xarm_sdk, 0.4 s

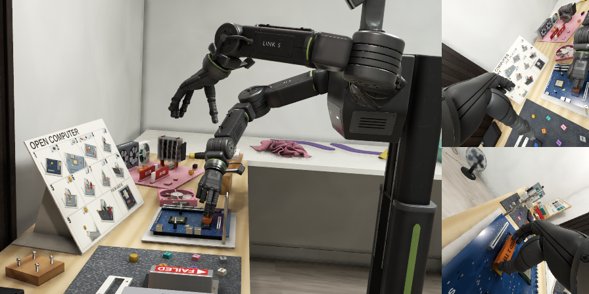R 463 89 54, 19 16 -97, -4 99 16, 49, tips 18 7 105, 20 68 105, 5 68 105, -8 34 56, -18 33 50. L 493 295 352, 0 0 -100, -87 50 0, 81, tips 13 10 103, 18 -89 104, 3 -90 105, -11 -90 102, -24 -88 86. Base. Camera 395 1416 513, 3 -98 -20, -100 -5 6
right.set_servo_cartesian([463.4, 89.3, 54.2, 170.8, 11.3, -179.7])
right.set_gripper_position(513)
right.move_thumb(18.3, 6.7, 105.4)
right.move_index(20.0, 68.1, 105.4)
right.move_middle(5.3, 67.7, 105.1)
right.move_ring(-8.3, 33.8, 55.6)
right.move_little(-17.7, 33.1, 50.1)
left.set_servo_cartesian([493.1, 294.7, 351.7, -179.8, -0.1, -120.1])
left.set_gripper_position(850)
left.move_thumb(12.7, 10.4, 103.3)
left.move_index(17.7, -89.1, 104.2)
left.move_middle(3.3, -89.6, 105.2)
left.move_ring(-10.5, -90.1, 102.1)
left.move_little(-23.7, -87.9, 85.7)
base.move(0.0, 0.0, 0.0)

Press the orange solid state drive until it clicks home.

right.set_servo_cartesian([462.8, 91.7, 45.4, 170.4, 11.2, -179.7])
right.set_gripper_position(507)
right.move_thumb(12.5, 8.4, 104.8)
right.move_index(20.0, 65.3, 104.9)
right.move_middle(5.3, 65.2, 104.6)
right.move_ring(-8.3, 33.8, 54.6)
right.move_little(-17.5, 33.1, 50.1)
left.set_servo_cartesian([494.0, 295.3, 350.5, -179.9, 0.0, -120.0])
base.move(0.1, -0.2, 0.0)
